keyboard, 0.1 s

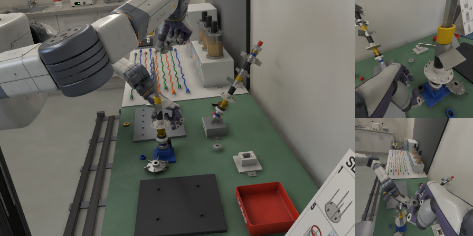R -61 250 973, -41 89 20, 43 -1 90, 9, tips 18 30 106, 18 63 108, 7 45 63, -10 43 56, -22 41 51. L -79 551 1048, -4 89 -45, -100 0 9, 13, tips 18 -27 106, 17 -67 107, 6 -43 74, -10 -40 66, -21 -39 60. Camera 612, -4 43 90, 100 9 0

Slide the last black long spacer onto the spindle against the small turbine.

R> a6 f1 w3 e1 x9 L> a1 f6 s4
